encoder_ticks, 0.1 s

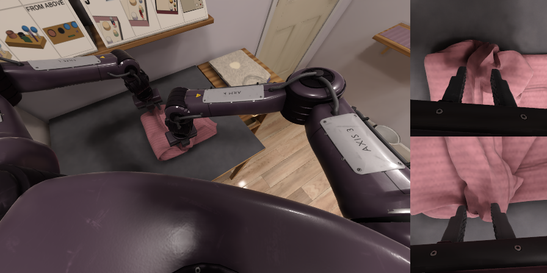R joints 85 -11 -105 86 -67 -13 147, 372 170 84, 14 16 -98, 63 -78 -4, 34. L joints 94 60 -115 95 -61 -10 157, 522 354 83, 20 7 -98, 54 -84 5, 34. Torso joints 766. Base. Head 11 62. Camera 119 16 658, 46 9 -88, 20 -98 0
3018,1928,850,3023,1286,1903,3717,34,3113,2729,743,3125,1356,1934,3835,34,766,0,0,2048,2177,2752

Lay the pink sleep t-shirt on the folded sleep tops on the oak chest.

3029,1930,866,3032,1270,1911,3724,34,3126,2734,753,3132,1335,1938,3838,34,766,0,0,2048,2177,2752
